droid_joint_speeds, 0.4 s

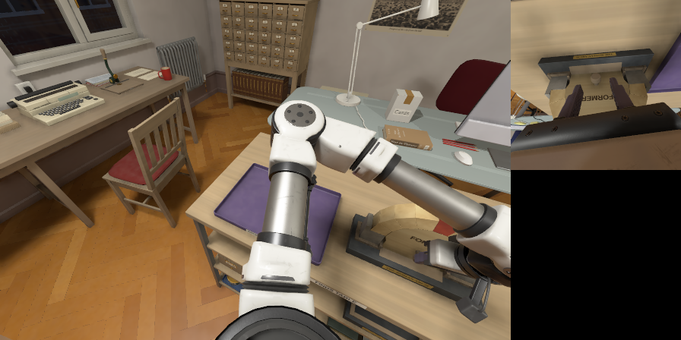R joints -12 107 90 129 99 85 66, 546 -320 146, 38 -9 -92, 9 99 -5, 50. Torso joints 622. Base. Camera 250 22 619, 70 19 -68, 26 -97 0

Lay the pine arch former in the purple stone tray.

[0.08, -0.03, 0.32, -0.02, 0.45, -0.12, 0.16, 0.55, 0.000, 0.000, 0.000, 0.000]
